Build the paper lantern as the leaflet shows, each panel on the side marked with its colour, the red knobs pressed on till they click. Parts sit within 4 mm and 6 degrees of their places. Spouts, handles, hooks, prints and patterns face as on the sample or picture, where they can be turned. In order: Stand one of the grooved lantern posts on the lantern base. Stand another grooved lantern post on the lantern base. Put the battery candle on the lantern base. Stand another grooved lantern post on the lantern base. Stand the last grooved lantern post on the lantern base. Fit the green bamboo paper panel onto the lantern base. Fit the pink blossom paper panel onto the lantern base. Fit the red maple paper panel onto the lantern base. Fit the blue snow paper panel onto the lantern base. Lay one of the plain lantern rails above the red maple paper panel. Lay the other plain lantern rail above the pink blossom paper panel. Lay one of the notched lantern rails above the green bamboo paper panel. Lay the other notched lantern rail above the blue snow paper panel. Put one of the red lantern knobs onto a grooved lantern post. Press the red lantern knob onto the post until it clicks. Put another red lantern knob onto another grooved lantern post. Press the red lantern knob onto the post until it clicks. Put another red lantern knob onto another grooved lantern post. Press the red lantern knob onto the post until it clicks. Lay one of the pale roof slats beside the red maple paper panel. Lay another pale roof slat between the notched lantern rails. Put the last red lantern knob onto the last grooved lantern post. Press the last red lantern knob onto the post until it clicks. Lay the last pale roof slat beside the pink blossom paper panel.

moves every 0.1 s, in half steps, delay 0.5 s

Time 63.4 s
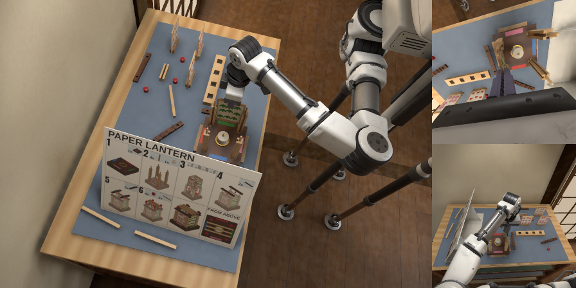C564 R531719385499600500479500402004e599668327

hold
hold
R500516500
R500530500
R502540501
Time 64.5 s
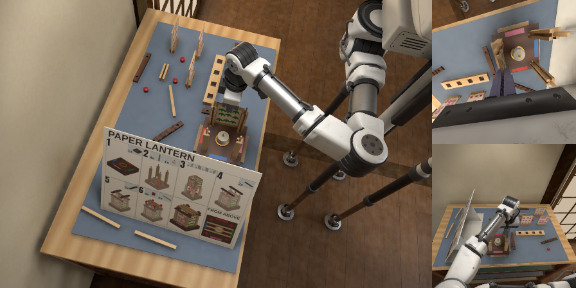C564 R531726385501600499479499402004e598671327

hold
R500500500500500500514
hold
hold
hold
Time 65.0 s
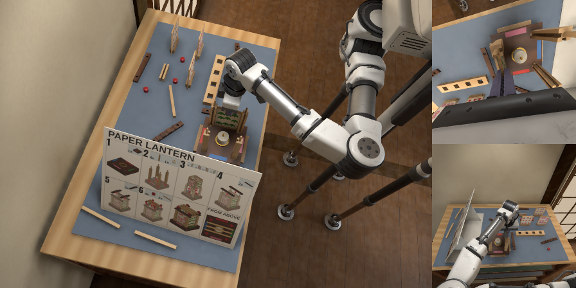C564 R531730385501600499479499402004e598674326

hold
hold
R500492500e503488499
R500478500
R498462510500508500500
R494452530500522500500
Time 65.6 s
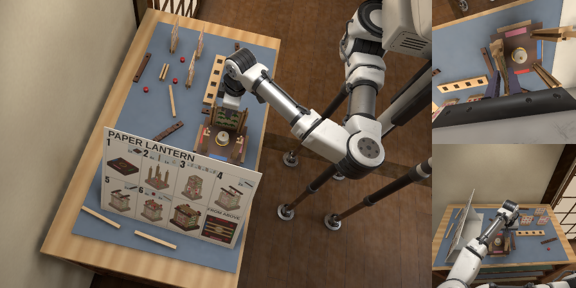C564 R531730385501600499479499402018e598674326

R487456551500534500503
R482470566499538502500
R479484574499540502500e428486530
R479492578500540500500e427486532
R479498578500538500500
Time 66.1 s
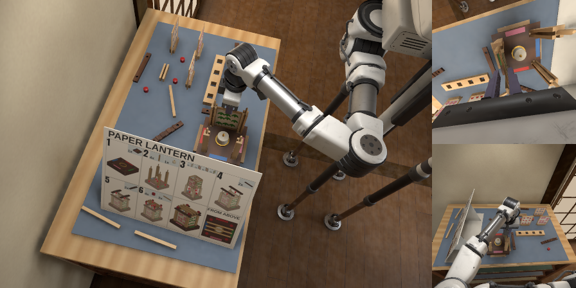C564 R531725386500600499476499403018e598671327

R479502578499538502500
R479504578499538502500
R479506578499538502500
R479508578500538500500
R479510578500540500500e436500551
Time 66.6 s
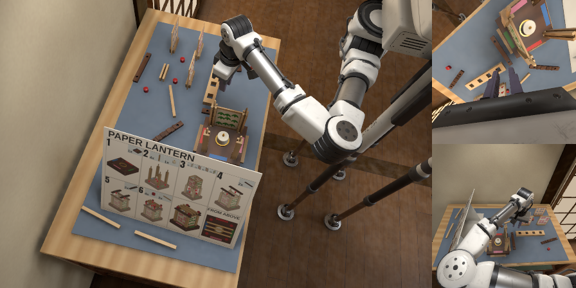C564 R526719404500600499445499417021e583667333

R479510578499540502500
R479510578499538502500
R481510579501538503500
R481510579502538501500
R480510576499538502500e451506562
